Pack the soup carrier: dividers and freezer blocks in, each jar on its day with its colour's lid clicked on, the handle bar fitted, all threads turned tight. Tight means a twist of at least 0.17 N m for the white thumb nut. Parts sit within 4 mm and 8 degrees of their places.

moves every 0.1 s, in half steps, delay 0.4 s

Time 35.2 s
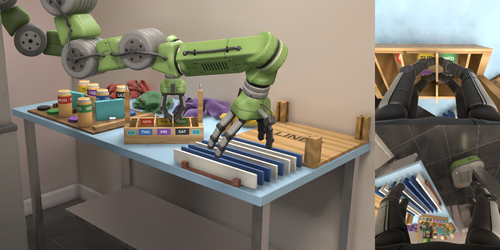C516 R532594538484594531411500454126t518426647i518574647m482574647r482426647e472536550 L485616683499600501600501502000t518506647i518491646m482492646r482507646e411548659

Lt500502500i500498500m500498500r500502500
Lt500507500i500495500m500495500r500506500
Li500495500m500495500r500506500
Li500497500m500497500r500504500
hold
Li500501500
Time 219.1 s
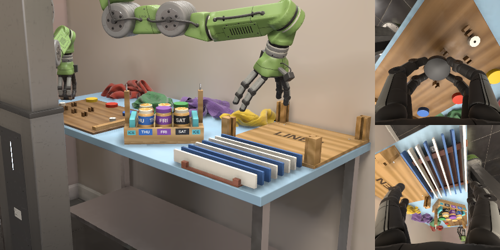C516 R551578587484594531412500453126t518426647i518574647m482574647r482426647e491521599 L374613764499600500500500600034t520524646i518474646m482473646r482526646e370557687

L597492453t498468485i501546474m501546475r501455475
L596490452500498497500i501546474m501546475r501455475
L593488448i501546474m501546475r501455475
L591486445i501546474m501546475r501455475
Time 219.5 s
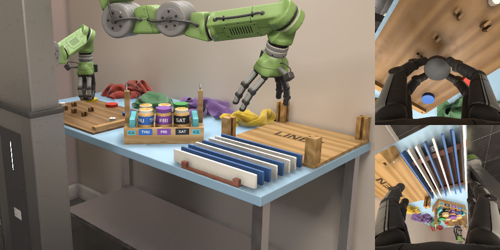C516 R551578587484594531412500453126t518426647i518574647m482574647r482426647e491521599 L394611757499600500500500600034t520524646i518474646m482473646r482526646e369557685

L588484440i502546474m502546475r502455475
L586482439498498497500i502546474m502546475r502455475
L583480434i502546474m502546475r502455475
L581480431t497468485i502546474m502546475r502455475
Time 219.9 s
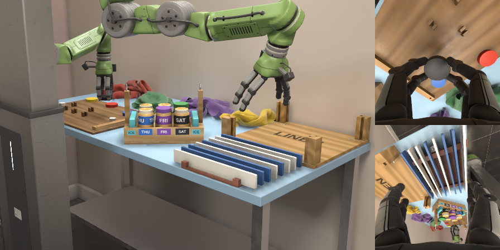C516 R551578587484594531412500453126t518426647i518574647m482574647r482426647e491521599 L417609745499600501499499600034t520524646i518474646m482473646r482526646e368558686

L580478429i502546474m502546475r502455475
L578476427i502546474m502546475r502455475
L576478427i502546474m502546475r502455475
L574478425499498498500i502546474m502546475r502455475
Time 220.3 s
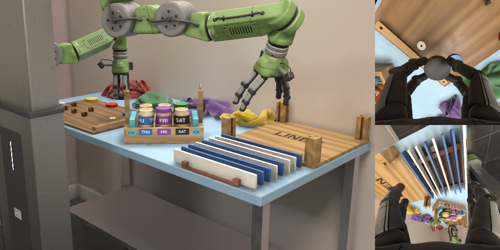C516 R551578587484594531412500453126t518426647i518574647m482574647r482426647e491521599 L435605730499600501498499600034t520524646i518474646m482473646r482526646e371558690

L573478424i502546474m502546475r502455475
L574478421i502546474m502546475r502455475
L572480422i502546474m502546475r502455475
L571480420i502546474m502546475r502455475
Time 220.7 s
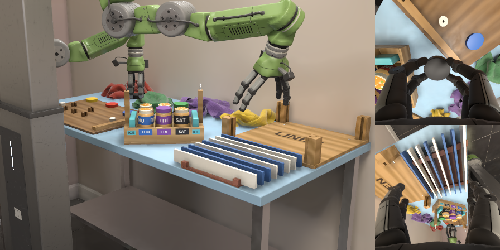C516 R551578587484594531412500453126t518426647i518574647m482574647r482426647e491521599 L452600714499600501498499600035t519524646i518474646m482473646r482526646e381557692

L571482420i502546474m502546475r502455475
L571484420497498500500i502546474m502546475r502455475
L571486420i502546474m502546475r502455475
L571490420i502546474m502546475r502455475
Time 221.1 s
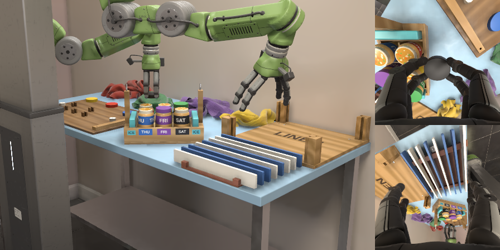C516 R551578587484594531412500453126t518426647i518574647m482574647r482426647e491521599 L466596699499600501497499600035t519524646i518474646m482473646r482526646e391555692

L563498426i502546474m502546475r502455475
L553506436i502546474m502546475r502455475
L537512452i502546474m502546475r502455475
L524512468i502546474m502546475r502455475
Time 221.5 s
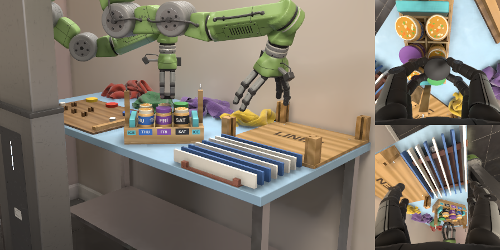C516 R552578587484594531412500453126t518426647i518574647m482574647r482426647e491521599 L484593680499600501496499600035t519524646i518474646m482473646r482526646e410550686

L511508487500498497500i502546474m502546475r502455475
Li502546474m502546475r502455475
L498498501499500498500i502546474m502546475r502455475
Li502546474m502546475r502455475
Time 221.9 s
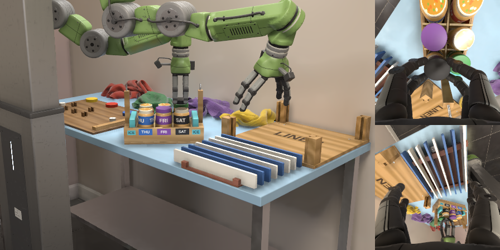C516 R552578587484594531412500453126t518426647i518574647m482574647r482426647e491521599 L493596669499600501496499600035t519524646i518474646m482473646r482526646e418547681

L497500500499500498500i502546474m502546475r502455475
L496504501i502546474m502546475r502455475
L493508500i502546474m503546475r502455475
L493510500i503546474m503546475r503455475
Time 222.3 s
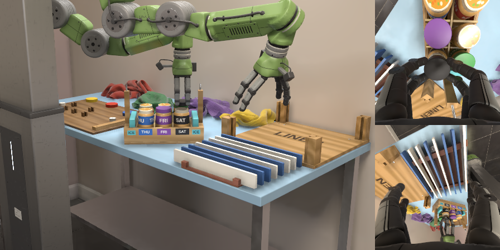C516 R551578587484594531412500453126t518426647i518574647m482574647r482426647e491521599 L494596668500600500496500600035t519524646i518474646m482473646r482526646e419547681

L494512502i503546474m503546475r503455475
L496514501i503546474m503546475r503455475
L497514500i503546474m503546475r503455475
L497514500i503546474m503546475r503455475
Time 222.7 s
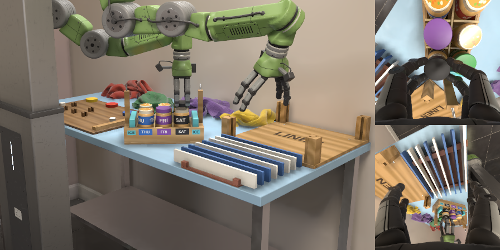C516 R552578587484594531412500453126t518426647i518574647m482574647r482426647e491521599 L493598668500600500496500600035t519524646i518474646m482473646r482526646e418548681

L497514500i503546474m503546475r503455475
L497518500i503546474m503546475r503455474
L496526501i503546474m503546475r503455475
L494536502i503546474m503546475r503455475
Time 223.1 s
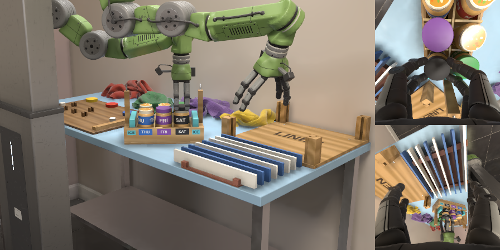C516 R551578587484594531412500453126t518426647i518574647m482574647r482426647e491521599 L493601668500600500496500600035t519524646i518474646m482473646r482526646e417549681

L494542502t499467484i500546475r500456476
L494542502
L492538503
L492524503
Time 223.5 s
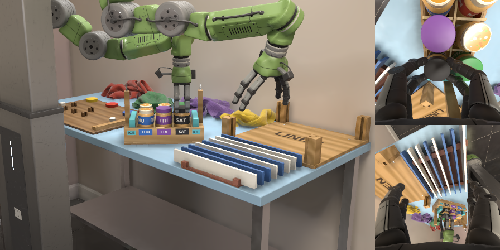C516 R551577587484594531412500453126t518426647i518574647m482574647r482426647e491521599 L493603668501600500495500600034t519524646i518474645m482474645r482525645e417549681

L492508503
L492494503
L492484503
L494482502
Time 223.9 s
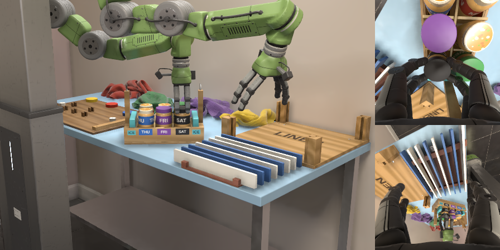C516 R551578587484594531412500453126t518426647i518574647m482574647r482426647e491521599 L493603668502600501495499600034t520524646i518474645m482474645r482526645e418549681

L494486499499500498500
hold
hold
hold
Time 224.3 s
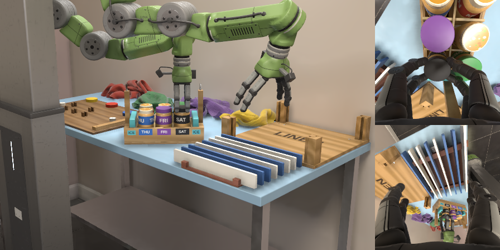C516 R552578587483594531412500453126t518426647i518574647m482574647r482426647e491521599 L493602668500600500496500600034t520524646i518474645m482474645r482526645e417549681

L502504499t498470486i500543479m500542479r500458480
L502508499t498476490i500535485m500535485r500466486
L500508500t498481493i500529490m500528490r500473490
L496506501t498484495i500524492m500524492r500477493
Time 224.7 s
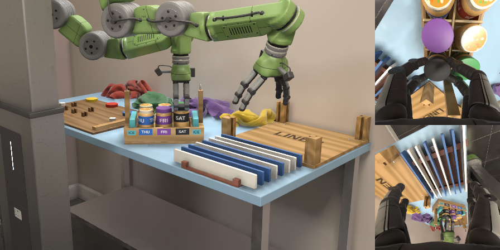C516 R551578587484594531412500453126t518426647i518574647m482574647r482426647e491521599 L493601668500600500496500600034t520524646i518474645m482474645r482526645e417549681

L496500501t498486495i500521493m500521493r500480494
Lt498487496i500519494m500519494r500482495
Lt499488496i500517495m500517495r500483495
Lt499489497i500516496m500516496r500485496
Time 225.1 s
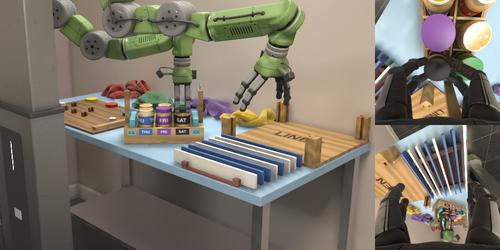C516 R552578587484594531412500453126t518426647i518574647m482574647r482426647e491521599 L494603668500600500496500600035t520524646i518474646m482473646r482526645e417549681

L497502500t499492498i500512497m500512497r500489497
Lt500497499i500504499m500504499r500496499
Lt500501500i500499500m500499500r500500501
Li500499500m500499500r500501500
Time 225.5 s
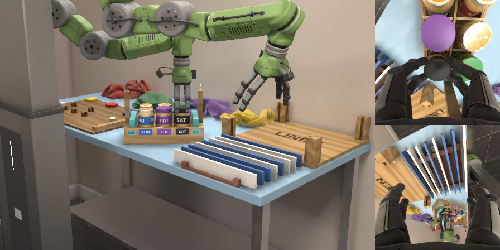C516 R552578587484594531412500453126t518426647i518574647m482574647r482426647e491521599 L494603668500600500496500600036t520525646i518473646m482473646r482527646e418549681

Lt500502500i500499500m500499500r500501500
Lt500502500i500498500m500498500r500502500
L496502501t499504500i500496500m500496500r500504500
Lr500504500
Lm500499500r500505500
Li500501500r500505500
Li500501500
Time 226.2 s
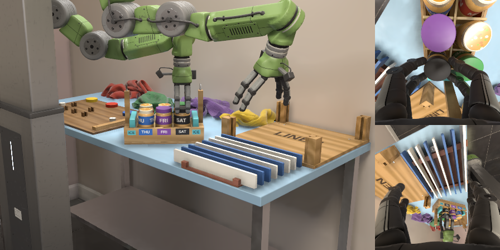C516 R552578587484594531412500453126t518426647i518574647m482574647r482426647e491521599 L494603668500600500496500600044t520529646i518470646m482469646r482529646e417549681

hold
Lr500504501
hold
hold
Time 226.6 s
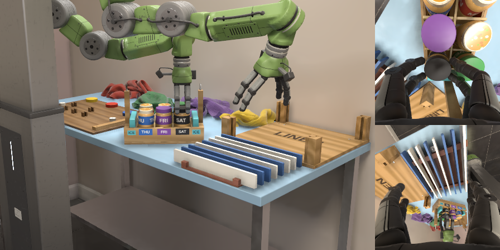C516 R551578587484594531412500453126t518426647i518574647m482574647r482426647e491521599 L494603668501600500496500600047t519531646i518468646m482468646r482531645e417549681

L497488502
L495472503
L493462507r500501500
L488460511t500503500i500497500m500498500r500502500
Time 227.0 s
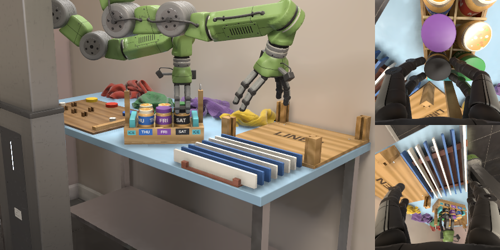C516 R551578587484594531412500453126t518426647i518574647m482574647r482426647e491521599 L494603668501600500496500600047t519531646i518468646m482468646r482533646e417549681

L475468527t500505500i500496500m500496500
L464480545r500501500
L450490565
L440496577
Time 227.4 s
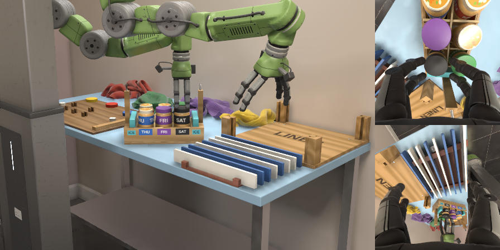C516 R552578587484594531412500453126t518426647i518574647m482574647r482426647e491521599 L493596670501600500496500600048t519532646i518468646m482468646r482535646e417548682

L433502585501502502500t499500500
L431506586
L433510585
L434514583
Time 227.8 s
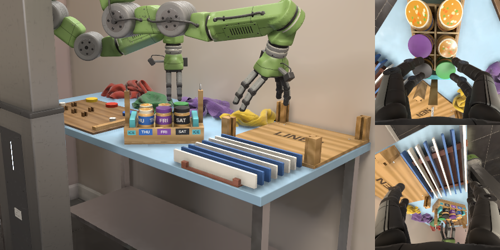C516 R552578587484594531412500453126t518426647i518574647m482574647r482426647e491521599 L485593680501600499496501600055t519536646i518465646m482465646r482536646e411551686

L435516585501502502500
L434516586
L433518585
L434518586
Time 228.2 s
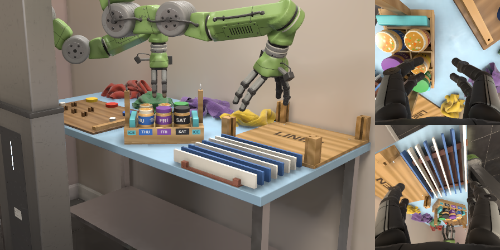C516 R551578587484594531412500453126t518426647i518574647m482574647r482426647e491521599 L469595701501600499496501600055t518536646i518465646m482464646r482536646e395555692

L434518586
L433518585501502502500
L433518585
L434518586
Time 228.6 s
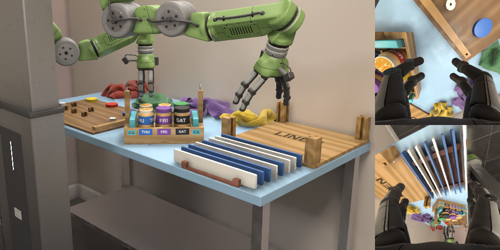C516 R551578587484594531412500453126t518426647i518574647m482574647r482426647e491521599 L457599717500600499497501600055t518536646i518465646m482464646r482536646e387557694

L434518586
L434518586
L434518586503502500500
L434518586
